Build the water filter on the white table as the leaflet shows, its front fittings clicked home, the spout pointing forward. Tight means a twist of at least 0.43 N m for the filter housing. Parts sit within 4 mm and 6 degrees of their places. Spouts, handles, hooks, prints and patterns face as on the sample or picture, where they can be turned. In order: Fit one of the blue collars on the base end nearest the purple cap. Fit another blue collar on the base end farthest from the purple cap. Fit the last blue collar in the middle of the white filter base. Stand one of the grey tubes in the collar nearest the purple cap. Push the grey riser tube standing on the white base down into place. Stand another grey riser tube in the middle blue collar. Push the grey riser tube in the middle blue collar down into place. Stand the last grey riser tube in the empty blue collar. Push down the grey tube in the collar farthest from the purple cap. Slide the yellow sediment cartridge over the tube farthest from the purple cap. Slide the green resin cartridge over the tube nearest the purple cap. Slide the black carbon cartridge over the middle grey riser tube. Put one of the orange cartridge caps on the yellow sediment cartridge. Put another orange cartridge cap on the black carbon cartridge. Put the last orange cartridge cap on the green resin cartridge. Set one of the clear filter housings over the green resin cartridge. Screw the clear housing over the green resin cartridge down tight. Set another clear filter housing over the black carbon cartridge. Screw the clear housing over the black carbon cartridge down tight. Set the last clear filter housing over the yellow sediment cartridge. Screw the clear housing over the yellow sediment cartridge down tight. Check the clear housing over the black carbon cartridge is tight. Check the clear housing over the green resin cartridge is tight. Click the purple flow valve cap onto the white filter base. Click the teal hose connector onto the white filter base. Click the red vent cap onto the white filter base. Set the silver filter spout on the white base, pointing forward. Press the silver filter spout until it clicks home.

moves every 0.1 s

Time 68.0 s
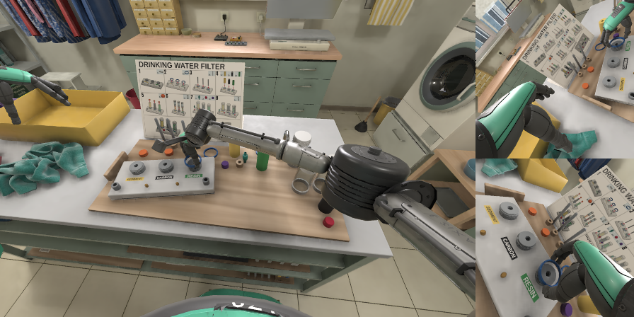C547 R461617355502600499446501584052t515511624i524578625m506578625r490542556l478541551e547560292 L361571360500600500440500420096t515512623i521394624m504394625r487393622l472396602e379540270 E507545

R501508501
R501507500
R501508500
R500509500
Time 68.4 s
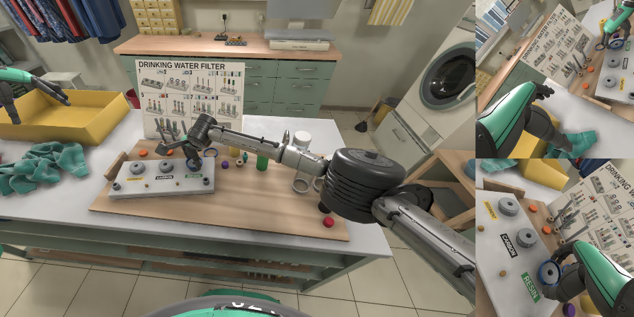C547 R462620355502600499446501584052t515511624i524578625m506578625r490542556l478541551e547561291 L361571360500600500440500420096t515512623i521394624m504394625r487393622l472396602e379540270 E507545

R500510499
R500509500
R500505500
hold
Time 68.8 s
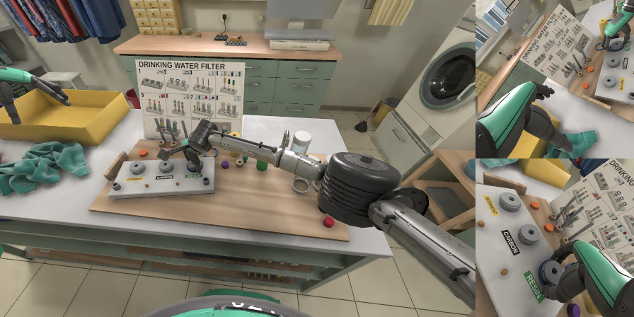C547 R462624355502600499445501584052t515511624i524578625m506578625r490542556l478541551e546563290 L361571360500600500440500420096t515512623i521394624m504394625r487393622l472396602e379540270 E507545

hold
hold
Li501500500r500508501l500501501
Li502500500m501500500r500538496l502520507
Lm502500500r502563471l505552498
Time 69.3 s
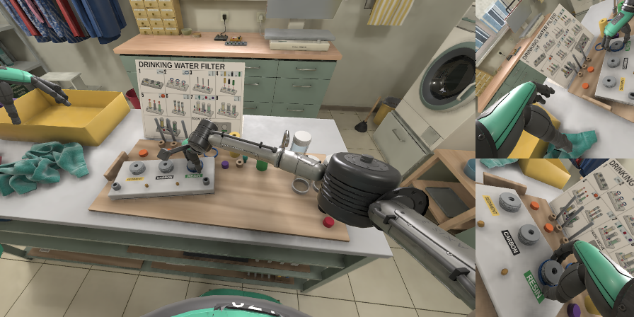C547 R462624355502600500446501584052t515511624i524578625m506578625r490542556l478541551e546563290 L361571360500600500440500420096t515512623i522395624m504394625r487418621l473407607e379540270 E507545

Li502500500r502555450l507563471
Lr503528451l505543452
Rt500516499i500493500m500492499r500501500l500501500 Ll502514460
Ll500500482
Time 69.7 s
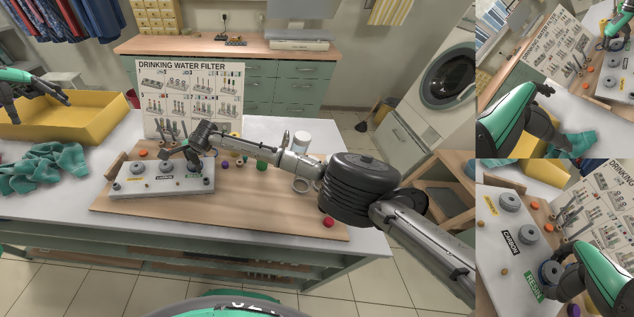C547 R462624355502600500446501584052t515511624i524578626m506578625r490542556l478542551e546563290 L361571360500600500440500420096t515512623i524395624m506394625r490460568l478461563e379540270 E507545

Lr500499497
Rt500508499i500496499m500496499 L508503501500501500500t500495501i500508501m500506500r500500498l501500498
Rt500500499i499500500m500500499r500499500l500499500 L522508503500503500500t500489501i500514501m500511500
Rt500499500i499501500m500501500 L536513505500504500500t500489501i500513501m500512500
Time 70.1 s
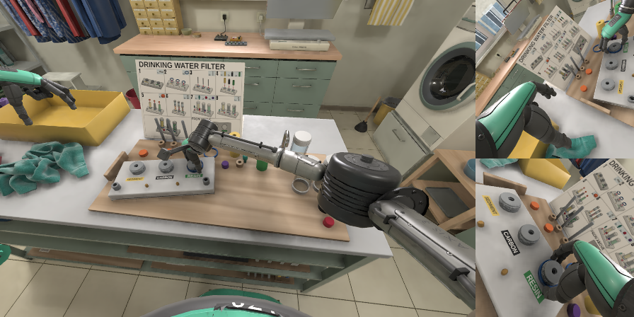C547 R462624355502600500446501584054t515509624i524578626m506579625r490542556l477542551e546563291 L367573361499600500438500422086t515505624i524406626m506402625r490460566l479461560e379541269 E507545

Rt500499500i499502500m500502500 L545516506500505500500t500494500i500504500m500510500
Rt500499500i500503500m500502500 L549517507500506499500t500495500i500502500m500505500
Rt500498500i500503500m500503500 L550517508500507499500t500495501m500501500
Rt500494500i500509500m500508500r500500503l501500501 L550518508500507499500t500484501i499508500m500506500r500499498l500499498e503506505
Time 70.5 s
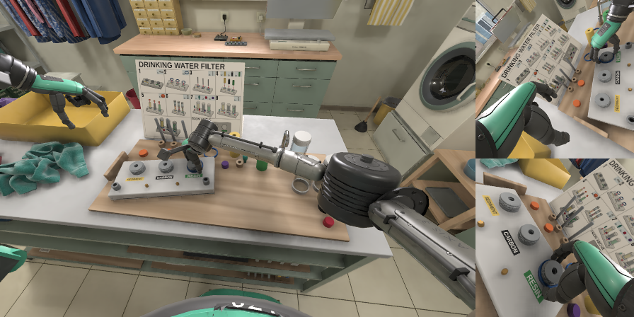C547 R462624355502600500446501584059t515508624i524581626m506582625r490542556l477541551e546563291 L388581364500600500431500428074t515498625i524409626m506408625r490460566l479461560e378544267 E507545

Rt500496500i500510499r500499503l501498505 L549518507500506499500t500496500i500501500m500502500r500499500l500499500
R500492500t500498500i500510499r500499507l501499504 L548517507500506500500t500489499i500504500m500506499r500500498l500500499
R500478500i500503499m500503500 L549517507500506500500t500506499i500497500m501498500r500500501l500500501
R509469498500501500500t500501500i500499500m500501500l501500502e515486507 L549517507500506500500
